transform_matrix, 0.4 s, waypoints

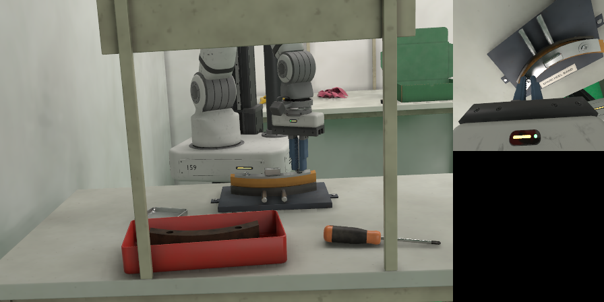R 392 309 927, 0 -1 -100, -24 -97 1, 9. Camera 1737 568 1255, -93 -30 -21, -29 95 -6
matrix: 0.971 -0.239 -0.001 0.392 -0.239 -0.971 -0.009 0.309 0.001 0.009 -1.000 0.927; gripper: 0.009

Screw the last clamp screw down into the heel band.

matrix: 0.310 -0.951 -0.003 0.391 -0.951 -0.310 -0.004 0.309 0.003 0.004 -1.000 0.928; gripper: 0.000
